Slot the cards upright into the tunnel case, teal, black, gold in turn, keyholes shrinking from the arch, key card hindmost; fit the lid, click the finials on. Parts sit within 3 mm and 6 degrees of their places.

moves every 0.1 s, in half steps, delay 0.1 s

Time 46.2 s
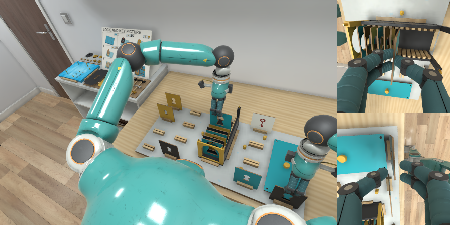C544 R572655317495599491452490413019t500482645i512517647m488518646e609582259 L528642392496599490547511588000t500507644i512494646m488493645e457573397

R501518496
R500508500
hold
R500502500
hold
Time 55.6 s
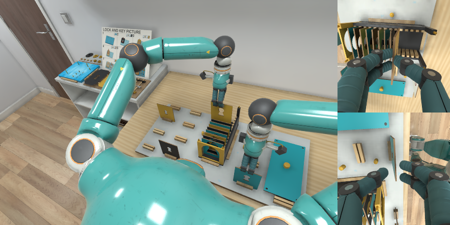C544 R545655336495600491452490413018t500482646i512517647m488517647e605579298 L531639400496599490547511588000t500507644i512493646m488493646e460574397

R501518498 L500520500
R500508500 L500510500
hold
hold
hold
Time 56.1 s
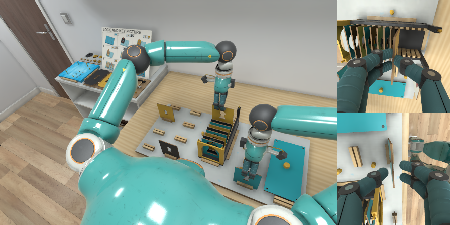C544 R545658335495599491452490413018t500482646i512517647m488517647e606581297 L532642399496599490547511588000t500507644i512493646m488493646e461576397

hold
L500504500
R500502500t500503500i500497500m500497500 L499510497
R500510500t500505499i500496499m500497499 L499514497
R498520499t500502500i500497500m500497500 L500516500
R498524499t500504498i500496499m500496499 L502520501
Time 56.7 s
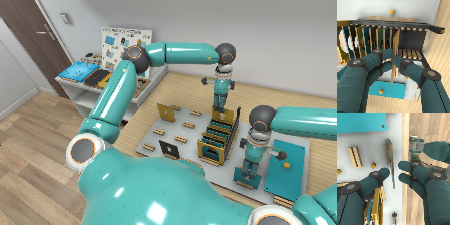C544 R545660335495599491452490413012t500486645i512515646m488515646e606582297 L531645399496599490547511588000t500507644i512493646m488493646e461577397

R500522500t500503500i500497500m500497500 L502526501
R500512500t500504500i500496500m500496500 L499542502
R500504500i500496501m500496501 L499556502
Rt500504500i500496500m500496500 L502550501
Rt500504500i500495500m500495500 L502534501t500480489i500517492m500516492
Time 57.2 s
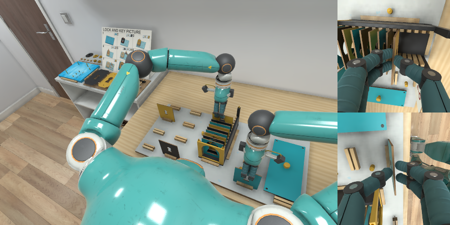C544 R545663335495599491452490413003t500490645i512510647m488510647e606584299 L532656399496599490547511588000t500507644i512493646m488493646e462582399

Ri500495500m500495500 L499516502t500493497i500506498m500506498
Rt500508496i500492497m500492497 Lt500501500i500499500m500499500
Rt500519489i500485492m500485492 L500500500t500502500i500498500m500498500
Rt500527482i500479487m500479487 Lt500502499i500497499m500497499
Rt500526483i500480488m500480488 Lm500498500
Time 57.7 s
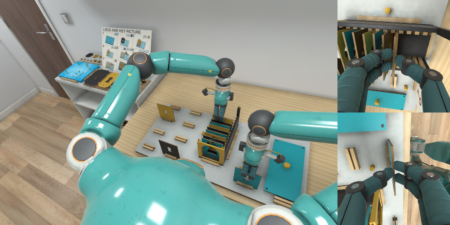C544 R545663335495599491452490413000t500492645i512507646m488507646e606584299 L532659400496599490547511588001t500510645i512492647m488491646e462584399

Rt500526484i500479489m500479489 Lm500498500
Li500498501
R500498500 Li500498501m500498500
R500484500 Lm500497501
R500466500 L500500500t500505501i500492501m500493501
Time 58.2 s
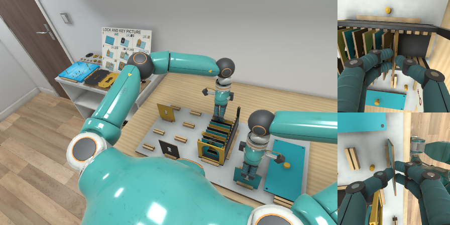C544 R545663335495599491452489413000t500493644i512507646m488507646e606584299 L532659399496599490547511588003t500510644i512491646m488490645e462584399

R499440502 L500498500t500507501i500490501m500490501
R500416506e492454480 L498494499i500489501m500490501
R498406516e488452487 L497480497i500490502m500490502
R495408532e483460505 L491468495t500502500i500492501
R492418552e478468526 L470466489i500497501m500498501
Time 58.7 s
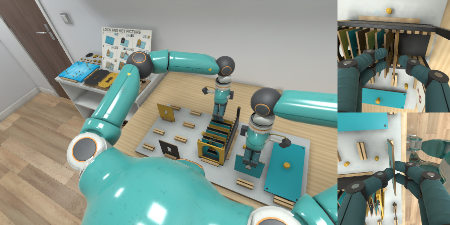C544 R545643338495599491452490413000t500493644i512507646m488507646e604575295 L531656399496599490547511588020t500517645i512480647m488480647e462583399

R490432571e473476546 L443476480i500503500m500503500
R487450585e466484560 L419486472m500504499e424462512
R487466593e461492569 L404496464i500504499
R487476597e456496571 L399502461
R486482599e452498570 L399504461m500501500
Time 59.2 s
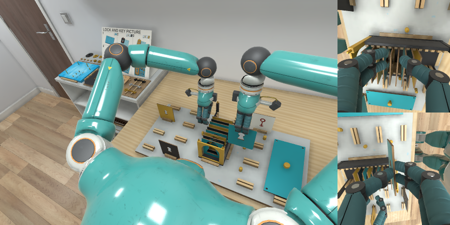C544 R542628360495599490452489413000t500493644i512507646m488507646e596569308 L512651392497599490547510588019t500518645i512482647m488482647e446574401

R486484599 L401502463
R486486601 L399504461499500502500
R486488601 L399502461
R487496597 L401502461
R489518587e441518554 L410506466
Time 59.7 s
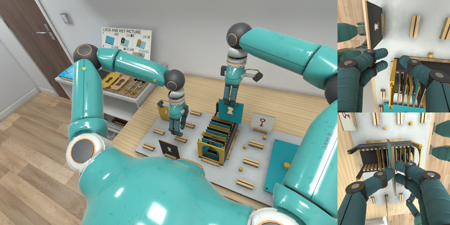C544 R539624387495599490452489413000t500493644i512507646m488507646e581571327 L485652381496600491547510588018t500518645i512483646m488483647e421571401

R492542571 L427512472
R496568547 L455520482
R498582525 L482526492
R500566511 L496520499
R501540503 L500510500
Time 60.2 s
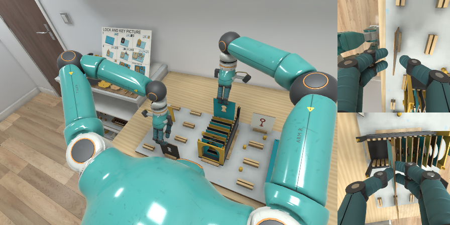C544 R537639401495599490452489413000t500493644i512507646m488507646e571580339 L471657376496599491547510588018t500518645i512483646m488483647e406573399

R500522500
Re501498498
R500504500
hold
hold
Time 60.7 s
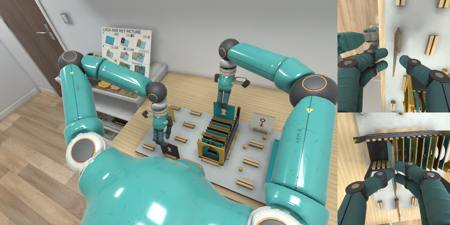C544 R537643401495599491452490413000t500493644i512507646m488507646e572583339 L471658376496599491547510588018t500518645i512483646m488483647e406573399

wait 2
R497502497
R496506494
hold
R501502498 L500502500t500497500i500503500m500503500
R500508500 L500510500t500495499i500503499m500504499
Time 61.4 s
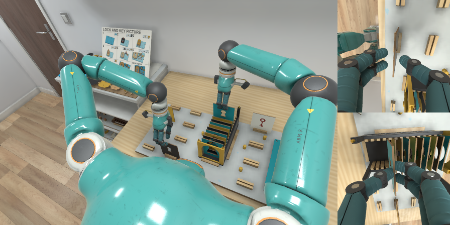C544 R536644400495599491452490413000t500493644i512507646m488507646e572583339 L471658376496599491547510588018t500518645i512483646m488483647e406573399

R500516500 L498518499t500498500i500502500m500503500
R500522500 L500522500t500495499i500504499m500505499
R500526500 L501522498t500489496i500509497m500509497e509504505
R501542503 L501514498t500497501i500503501m500504501e506500502
R502556505 L500504500t500499502i500502502m500502502
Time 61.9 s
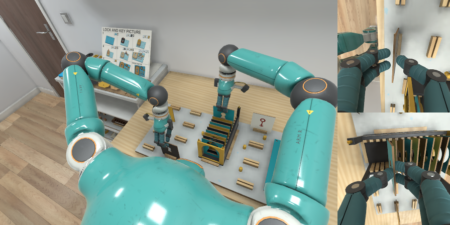C544 R537648400495599491452490413000t500493644i512507646m488507646e573585339 L471662376496599490547510588005t500511644i512488645m488489645e408575400

R502550505 Lt500503501i500498501m500499500
R503536503t500519490i500483492m500483492 Lt500488494i500509496m500510495
R503516503t500507497i500494498m500494498 Lt500477487i500518491m500518491
Rt500499500i500501500m500501500 Lt500474485i500521490m500521490
Rt500498500i500502500m500502500 Li500519491
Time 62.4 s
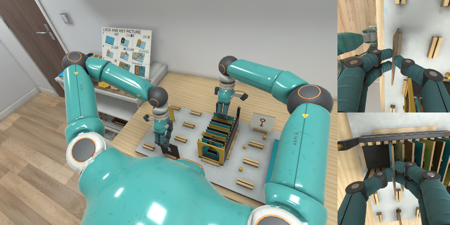C544 R537659401495599491452490413000t500492644i512507646m488507646e573591341 L471663376496599491547510588000t500507643i512492645m488492645e408575400

Rt500498499i500503499m500503499 Lt500477486m500521490
Lm500521489
Rm500501500
hold
Rt500501500 L500498500
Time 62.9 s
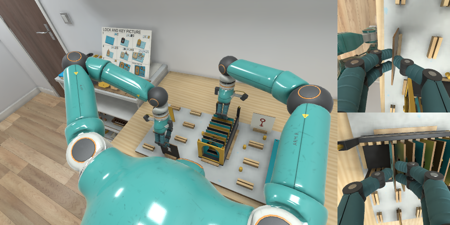C544 R537659401495599491452490413003t500490644i512510646m488510646e573591341 L471663376496599491547510588000t500506643i512492645m488493645e408575400

L500484500
Rt500496501i500506501m500506501 L501466503
R501498498t500493501m500508500 L505438504
R501494498t500493501i500507501 L511414506
R499480497i500506501m500508501 L526408511e502460482
